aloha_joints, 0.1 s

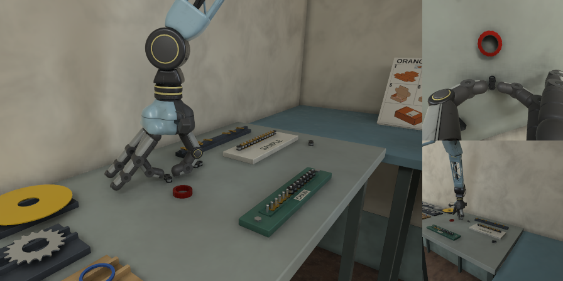R joints 13 55 29 101 -40 33 -28, 733 114 874, 2 5 -100, 39 92 5, 17, tips 0 -22 158, 30 118 163, 0 19 160, -30 122 160. Torso joints 606. Camera 221 524 1159, 65 -70 -30, -74 -68 0
[0.226, 0.955, 0.512, 1.755, -0.701, 0.584, -0.484, 0.11, 0.000, -0.022, 0.158, 0.030, 0.118, 0.163, 0.000, 0.019, 0.160, -0.030, 0.122, 0.160, 0.606]

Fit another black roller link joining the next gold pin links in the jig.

[0.223, 0.958, 0.508, 1.754, -0.703, 0.579, -0.481, 0.06, 0.000, -0.018, 0.158, 0.030, 0.124, 0.156, 0.000, 0.014, 0.160, -0.030, 0.125, 0.157, 0.606]
